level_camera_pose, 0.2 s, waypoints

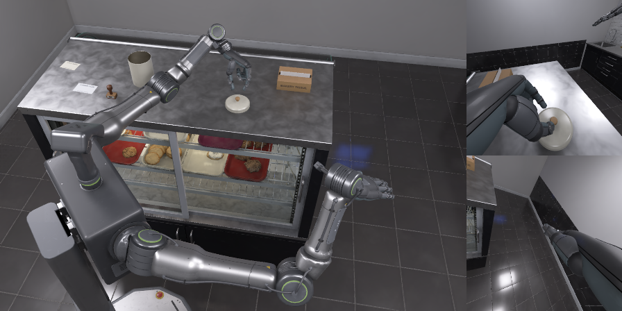R 361 1042 742, 0 100 0, 82 0 58, 34, tips 66 124 88, 32 168 118, 5 183 121, -21 173 115, -47 147 101. L 18 1131 1437, -6 86 -50, -99 0 12, 19, tips 17 -30 148, 18 -81 149, 7 -52 88, -12 -48 79, -25 -46 71. Camera 1218, 0 74 67, 100 1 0
R590761435500600500582500558034t500500500i500500500m500500500r500500500l500500500 L505783609494586450401500512019t500500500i500500500m500500500r500500500l500500500

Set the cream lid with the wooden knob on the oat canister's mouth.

R590760436500600500582500558034i500503496 L505784610494587451401500511019t500500499i499500500l501500500
